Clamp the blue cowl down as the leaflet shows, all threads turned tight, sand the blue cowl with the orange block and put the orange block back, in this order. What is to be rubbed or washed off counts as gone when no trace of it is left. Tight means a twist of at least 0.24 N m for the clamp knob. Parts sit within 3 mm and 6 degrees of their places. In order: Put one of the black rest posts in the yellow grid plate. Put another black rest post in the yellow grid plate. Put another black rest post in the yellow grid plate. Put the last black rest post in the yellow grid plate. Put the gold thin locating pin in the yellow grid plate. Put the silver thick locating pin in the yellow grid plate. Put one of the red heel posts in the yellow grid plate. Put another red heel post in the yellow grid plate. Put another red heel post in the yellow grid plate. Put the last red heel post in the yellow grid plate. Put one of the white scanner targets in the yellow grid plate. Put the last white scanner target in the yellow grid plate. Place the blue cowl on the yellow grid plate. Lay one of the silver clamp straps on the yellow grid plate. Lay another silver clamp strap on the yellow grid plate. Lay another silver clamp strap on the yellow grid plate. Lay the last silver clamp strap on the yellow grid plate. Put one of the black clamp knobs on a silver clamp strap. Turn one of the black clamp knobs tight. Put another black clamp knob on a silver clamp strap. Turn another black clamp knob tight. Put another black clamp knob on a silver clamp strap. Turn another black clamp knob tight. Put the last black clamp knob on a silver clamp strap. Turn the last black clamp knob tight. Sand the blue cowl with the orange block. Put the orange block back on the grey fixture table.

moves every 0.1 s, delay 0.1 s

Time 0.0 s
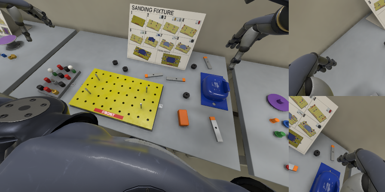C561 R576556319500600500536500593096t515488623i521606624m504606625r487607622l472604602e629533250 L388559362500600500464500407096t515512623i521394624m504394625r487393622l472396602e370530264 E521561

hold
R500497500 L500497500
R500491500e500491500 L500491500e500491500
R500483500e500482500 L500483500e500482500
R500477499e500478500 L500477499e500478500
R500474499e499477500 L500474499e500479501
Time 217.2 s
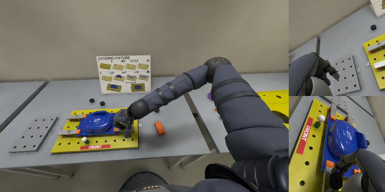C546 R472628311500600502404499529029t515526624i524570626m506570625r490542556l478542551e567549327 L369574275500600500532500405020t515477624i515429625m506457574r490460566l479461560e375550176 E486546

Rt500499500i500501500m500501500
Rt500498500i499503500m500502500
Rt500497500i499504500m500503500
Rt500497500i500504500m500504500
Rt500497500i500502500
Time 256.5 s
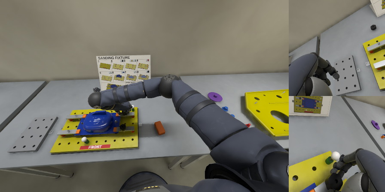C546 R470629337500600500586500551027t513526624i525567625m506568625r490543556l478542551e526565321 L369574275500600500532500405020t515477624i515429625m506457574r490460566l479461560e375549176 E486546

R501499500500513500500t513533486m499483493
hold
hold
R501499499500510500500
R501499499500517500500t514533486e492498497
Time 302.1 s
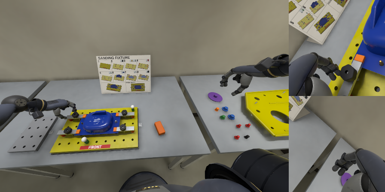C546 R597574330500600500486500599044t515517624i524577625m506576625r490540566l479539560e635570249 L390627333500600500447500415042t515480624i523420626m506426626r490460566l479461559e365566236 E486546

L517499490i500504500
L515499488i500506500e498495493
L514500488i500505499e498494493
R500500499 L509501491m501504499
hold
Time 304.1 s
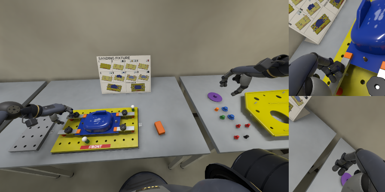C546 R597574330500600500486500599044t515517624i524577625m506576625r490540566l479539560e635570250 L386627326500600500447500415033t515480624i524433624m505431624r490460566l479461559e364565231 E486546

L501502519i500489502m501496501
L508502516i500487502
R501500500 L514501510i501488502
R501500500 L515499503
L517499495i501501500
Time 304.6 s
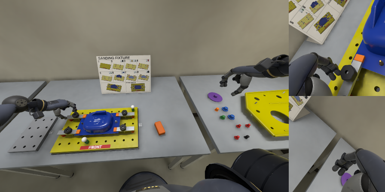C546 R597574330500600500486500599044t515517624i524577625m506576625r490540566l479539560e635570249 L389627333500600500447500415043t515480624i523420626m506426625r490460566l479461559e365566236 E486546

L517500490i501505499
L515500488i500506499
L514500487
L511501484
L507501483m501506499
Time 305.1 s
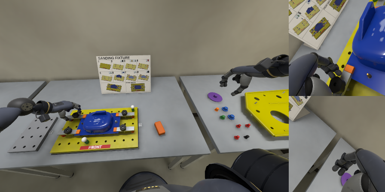C546 R597574330500600500486500599044t515517624i524577625m506576625r490540566l479539560e635570249 L397627327500600500447500415043t515481624i523425625m506421626r490460566l479461559e364565231 E486546

L500501483m501507499
L494501485m501508498
L488500489
L483500493
L478500499m499503499
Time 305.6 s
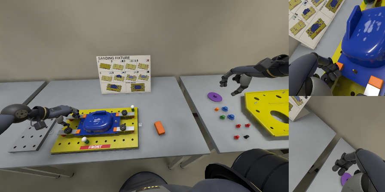C546 R597574330500600500486500599044t515517624i524577625m506576625r490540566l479539560e635570249 L394627320500600500447500415039t515481624i523426625m508428624r490460566l479461559e363563225 E486546

L475501506m499501500e500498504
L477502513m499498501e501500510
L482502517m499496502e502504514
L490501520m499496501e502503516
L498501521i501496501e503503519
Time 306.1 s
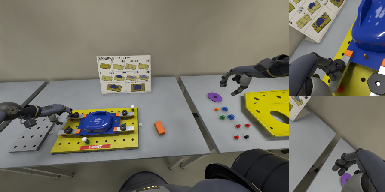C546 R597574330500600500486500599044t515517624i524577625m506576625r490540566l479539560e636570250 L384627326500600500447500415036t515480624i523431625m506427625r490460566l479461559e364563230 E486546

L504500519i501493501e504506518
L510500514i501493501e503503513
L514500508i501495500
L517499503
L518499496
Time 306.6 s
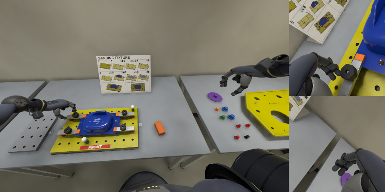C546 R597574330500600500486500599044t515517624i524577625m506576625r490540566l479539560e635570249 L389627333500600500447500415041t515480624i524422626m506426625r490460566l479461559e365565236 E486546

L517500491i500501500
L512502496i500502500
L507504504i500503500
L504504505i500503500
hold
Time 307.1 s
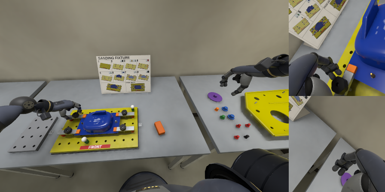C546 R597574330500600500486500599044t515517624i524577625m506576625r490540566l479539560e635570249 L395629332500600500447500415041t515481624i524425626m506426625r490460566l479461559e365565237 E486546

hold
hold
L499499500
hold
hold
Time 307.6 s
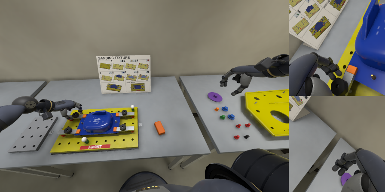C546 R597574330500600500486500599044t515517624i524577625m506576625r490540566l479539560e635570250 L395628332500600500447500415040t515481624i524426626m506426625r490460566l479461559e365565237 E486546

L499500501
hold
hold
hold
L500500500500490500500t500497500i499502500m500501500
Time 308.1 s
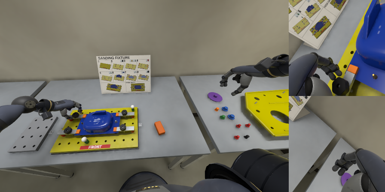C546 R597574330500600500486500599044t515517624i524577625m506576625r490540566l479539560e635570249 L395628333500600500447500415040t515481624i524426626m506426625r490460566l479461559e365566237 E486546

L500500500500482500500t500492499i499505499m500504499r500500498l500500499
L500499500501487500500t500493500i500508500m500507500r499500500l500500501
Lt500498500i500512500m500511500r500500501l500500501
Lt500502500m500510501r500500501l500500501
Lt502487497i499504498m500502498r500500499l500500499
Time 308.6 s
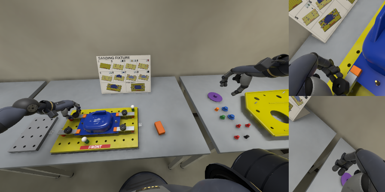C546 R597574330500600500486500599044t515517624i524577625m506576625r490540566l479539560e635570249 L395628333500600501463501407030t514480625i524435626m506435626r490460566l479461560e365565235 E486546

Lt503472492i498507496m500505496r500500497l501500497
Lt505461486i498510495m500508494
Lt505465488i498513496r500500497l501500497
Lt505467488i498517495m499514495r500500497l501500497
hold
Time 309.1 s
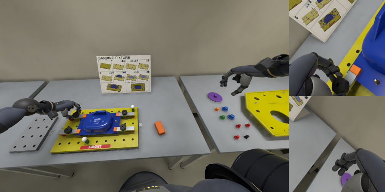C546 R597574330500600500486500599044t515517624i524577625m506576625r490540566l479539560e635570250 L395629333500600500463500407027t514475624i524432625m506433624r490460562l479461556e365565235 E486546

Lr500500497l500500498
L501500501500502500500m500513495l500500498
L501500500500510500500r500499497l500500498
L501500500500518500500
L501500501499522500500r500499498l500499498
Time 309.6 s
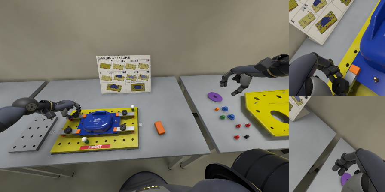C546 R597574330500600500486500599044t515517624i524577625m506576625r490540566l479539560e635570249 L395628332500600500446500416027t515475624i523432625m505433624r490459558l479461553e365565236 E486546

L501500500500522500500
L501500500500516500500
L501500500500511500500r500499499l500499499
L501500500500508500500
L501500500500507500500
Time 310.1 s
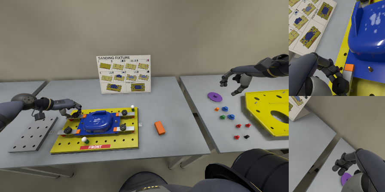C546 R597574330500600500486500599044t515517624i524577625m506576625r490540566l479539560e635570249 L395628333500600500427500432027t515475624i523432625m505433624r490458557l478459551e367568241 E486546

L501500500500508500500r499499499l500499500
L501500500500508500500
L501500500500507500500
L501500500500507500500
L501500500500508500500e502498507
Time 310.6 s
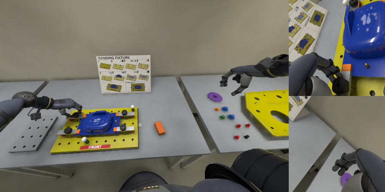C546 R597574330500600500486500599044t515517624i524577625m506576625r490540566l479539560e635570249 L395629333500600501419500442027t515475624i523432625m505433624r490458556l478458551e368569243 E486546

L501500500500508500500
L501500500499507500500
L501500500499508500500
L500500499500514500500
L500500499500520500500t503467487m500512495
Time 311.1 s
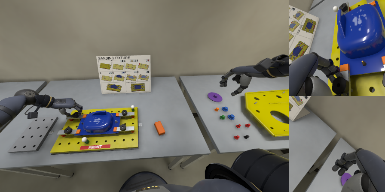C546 R597574330500600500486500599044t515517624i524577625m506576625r490540566l479539560e635570249 L395629333500600500409500458027t515475624i523432625m505433624r490458556l478458551e370569248 E486546

L501500500500522500500
L500500500500523500500
L500499500500523501500
L500499499500521501500
L500500499500516500500
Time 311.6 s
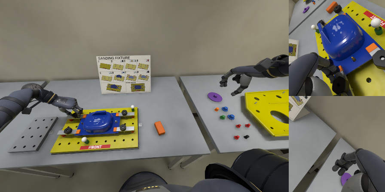C546 R597574330500600500486500599044t515517624i524577625m506576625r490540566l479539560e635570249 L395629332500600501400500499027t515474624i523432625m505433624r490458556l478458551e375571259 E486546

L500500499499511500500
L500499499500508501500
L500499499500507501500t502468488
L500500499500507500500e503495508
L500500499500509500500
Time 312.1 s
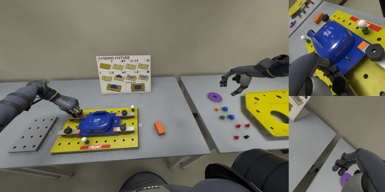C546 R597574330500600500486500599044t515517624i524577625m506576625r490540566l479539560e635570249 L395629332500600500401500516027t515474624i523432625m505433624r490458556l478458551e378570263 E486546

L500500499500514500500
L500500499500520500500
L500500499500522501500
L500499500500522501500
L499499499499517500500
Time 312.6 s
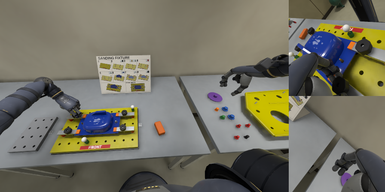C546 R597574330500600500486500599044t515517624i524577625m506576625r490540566l479539560e635570249 L395629332500600501413500549027t516474624i523432625m505433624r490458556l478458551e384569272 E486546

L499500499500511500500
L499500499500508500500t500468487i498518494
L499499499500507501500
L499500499500508501500
L499500499500508500500
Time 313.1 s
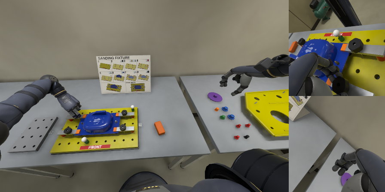C546 R597574330500600500486500599044t515517624i524577625m506576625r490540566l479539560e635570249 L395629333500600500423500564027t516474624i523431625m505433624r490458556l478458551e387569275 E486546

L500500500500497500500
Lt499468488i499519494m501512496
hold
hold
hold
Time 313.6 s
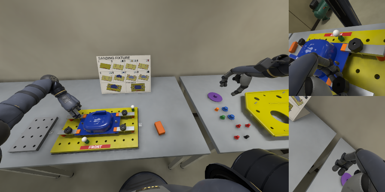C546 R597574330500600500486500599044t515517624i524577625m506576625r490540566l479539560e635570249 L395629333500600500421500561027t515474624i524431625m506433625r490458556l478458551e387569275 E486546

L499500499500507500500
L499500499500514500500
L500500499500517501500
L499500499500516501500
L499500500500510500500
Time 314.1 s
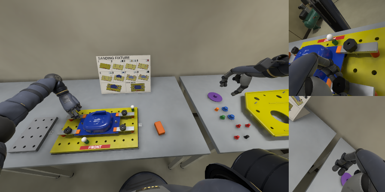C546 R597574330500600500486500599044t515517624i524577625m506576625r490540566l479539560e635570249 L395629333500600500436500577027t516474624i524431625m506433625r490458556l478458551e390569278 E486546

hold
Lt497468488
hold
L499500499500502500500
L499500499500507500500
L499500499500511501500
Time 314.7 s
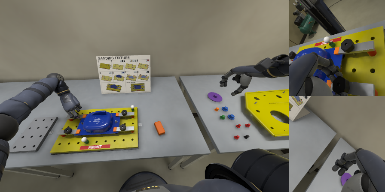C546 R597574330500600500486500599044t515517624i524577625m506576625r490540566l479539560e635570249 L395629333501600500440500580027t517474624i524431625m506433625r490458556l478458551e391569280 E486546

L499500499501514501500
L499500500501514500500
L498500500500509500500
hold
Lt495468488
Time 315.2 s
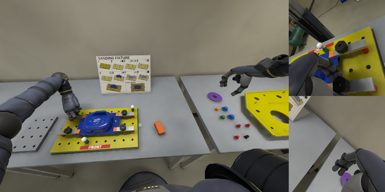C546 R597574330500600500486500599044t515517624i524577625m506576625r490540566l479539560e635570249 L395629333500600500456500590027t517474624i524431625m506434625r490458556l478458551e393568281 E486546

hold
L499500500500500500500
hold
hold
hold
L500500500500500500500
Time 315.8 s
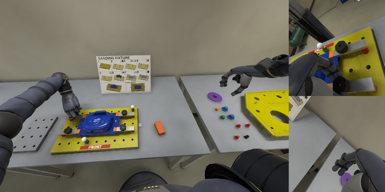C546 R597574330500600500486500599044t515517624i524577625m506576625r490540566l479539560e635570249 L395629333500600500455500589027t517474624i524431625m506434625r490458556l478458551e393568281 E486546

hold
Lt494469488
hold
Rt500499500m500501500 Lt497470489i498518495m500511496
R491503498500495500500t500494500i500506500m500506500 L499500500t497485496i499509498m500505498
R478507496500487500500 L498499499500500500500t501500500i500499500m500500501
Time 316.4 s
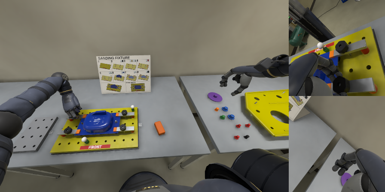C546 R594575330500600500480500598050t515515624i524579625m506579626r490540566l479539560e635570249 L395629333500600500454500589028t516474624i523430625m506433625r490458556l478458551e393568281 E486546

R468516494500480500500 L498499499500498500500t500502500i500499500m500499500
R461525493500475500500e499502500 L498500499500497500500t500503500i500497500m500497500
R458530492500473500500e500502500 L498499499500496500500t500503500i500497500m500496500
R458531493500473501500e501498503 L499499500500495500500t500508500i500492500m500492500r500501502l500501502
R459533493500473501500e501493507 L500493500500495500500t499506500i500495500m500492500r500501504l501502503
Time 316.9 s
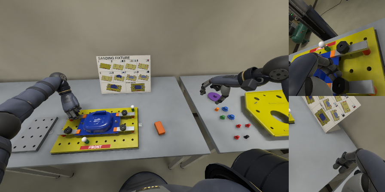C546 R575588327500600500441500581056t515512624i524582625m506582625r490540566l479539560e635569250 L395628333500600500448500585038t517479625i524425626m506428625r490458556l478459551e392568280 E486546

R460533493500472500500e501487514 L500484499500495500500i500498500m500496500r501503505l501502505
R460533492500472500500 L498478495501489500500t499501500r500501506l501501503
R460534492500473501500 L495478490500480500500t499500500e477488479
R460534492501473501500 L493479485500475500500r500499503l500500502e472487472
R460534493501472501500 L492481483500473500500r500500502e471491465
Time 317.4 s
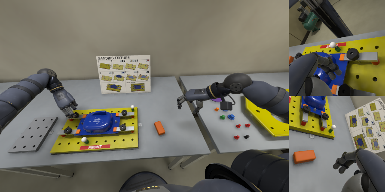C546 R553607323501600500408501540056t515512624i524582625m506582625r490540566l479539560e635558263 L393618329499600501426499567045t515483624i524423626m506424625r490460564l478460556e382563271 E486546

R460534493500472501500 L491481482500472499500r500500502
R460535494500473500500 L492481482500472499500l500500502
R461536494500473501500e471494557 L492482482500472499500r500500501
R463536493500473501500e469514551 L491483481500472499500
R468535493500475501500 L492482480500473500500l501500501
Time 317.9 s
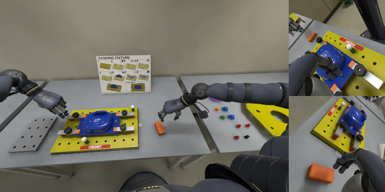C546 R532626319501600499401501489056t515512624i524582625m506582625r490540566l479539560e622549293 L389608319500600501402499520045t515483624i524423626m506424625r490460566l478461559e369560250 E486546

R477528496501481501500 L492482481500473500500
R487517498501489501500 L491482481500472499500
R495507498500495501500 L491483480500472499500
R500501499 L492482480500473500500
L492482480500473500500
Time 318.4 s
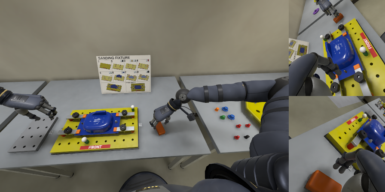C546 R525634318500600500405500470056t515512624i524582625m506582625r490540566l479539560e614553303 L383597307499600500407499463045t515483624i524423626m506424625r490460566l479461559e363556226 E486546

L492483481500473499500
L491483481500473499500
L491483480500473500500
L491483480500472500500
L492483480500472500500
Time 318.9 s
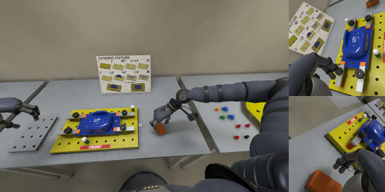C546 R525634318500600500405500470056t515512624i524582625m506582625r490540566l479539560e614553303 L378588296500600500439500421045t515483624i524423626m506424625r490460566l479461559e364552203 E486546

L492483480500473500500
L491484481500473499500
L491484481500473499500
L491484480499473500500
L491484479499472500500e510500476
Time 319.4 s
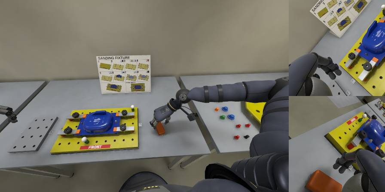C546 R525634318500600500405500470056t515512624i524582625m506582625r490540566l479539560e614553303 L373579285500600500487500401045t515483624i524423626m506424625r490460566l479461559e370549186 E486546

R500500500 L491486479500473500500e511500478
L491487480500473500500
L492491482500476500500
L494496486500482500500
L496500492499489500500
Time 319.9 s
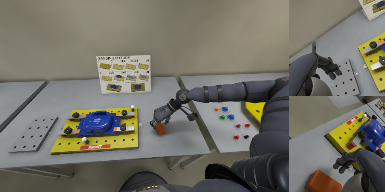C546 R525634318500600500405500470056t515512624i524582625m506582625r490540566l479539560e614553303 L369574275500600500529500404045t515483624i524423626m506424625r490460566l479461559e375548175 E486546

hold
hold
L500500500500500500500
hold
R501507500 L503498505500505500500
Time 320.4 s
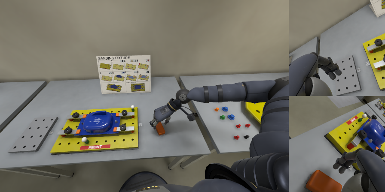C546 R525634318500600500405500470056t515512624i524582625m506582625r490540566l479539560e614553303 L369574275500600500531500405045t515483624i524423626m506424625r490460566l479461559e375547175 E486546

R502517501t500502500i500499500m500499500 L505495514500513500500
R502521502t500503500 L507498524500520500500
R500518502t501511499i499495500m500495499r500500499l500501499 L510505531500525500500
R500511501t500504500i500496500m500496500r499500500l500501500 L511510534500527500500
R500504500501500500500t500510500i500488500m500488500r500500501 L511512533500528500500
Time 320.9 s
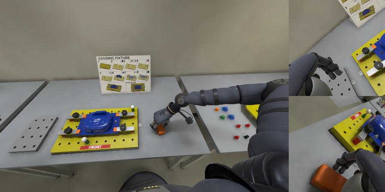C546 R526643318500600500405500470045t515519624i523579625m506578625r490540565l479539559e612557304 L373575288500600499493499400045t515483624i524423626m506424625r490460566l479461559e368549188 E486546

R497494499501501500500t500501500i500491500m500492500r500500501 L511513532500528499500
R493481499t501512498i499495499m500495498r500500499l500500499e499488502 L511513532501527499500
R482474500500502500500t502525493i499493498m500493496r500500497l500500497 L511514533501527500500
R468473500500503499500t503535489i499489497m500489496 L510515532500527501500
R458475500500504499500t503531490i499486497m500487496r500500497l501500497 L510516531500527500500
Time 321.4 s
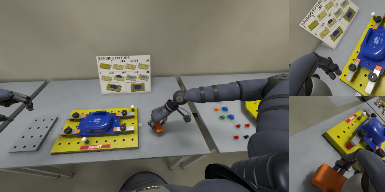C546 R517633318500600501404500473037t515523624i524575625m506574625r490540564l478540557e608551308 L379583306500600499443499418045t515483624i524423626m506424625r490460566l479461559e363553212 E486546

R454476500499504500500t503531490i498482496m500483495r500500497l501501498e467483524 L509518531501526500500
R454477499499504501500l501501498e462481523 L508518525501523500500
R454478499500504501500r500500497l500500498e462482520 L506516515500518500500
R454479498501504500500t503532489l500500498 L503511507500511500500
R453479499500504500500 L501504502500505500500
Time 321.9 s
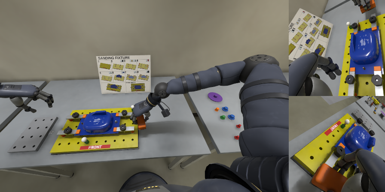C546 R489619318501600500402501481036t515523624i523574625m507574625r490540560l479540554e587541320 L383591318501600499416500445045t515483624i524423626m506424625r490460566l479461559e363558230 E486546

R452479499500504501500r500501497l500501498 L500500499
R453481499500504501500e456481509
R453481499500504500500e453481506
R452482500501504500500m499484495r500501499l500501498
R451484500501504501500
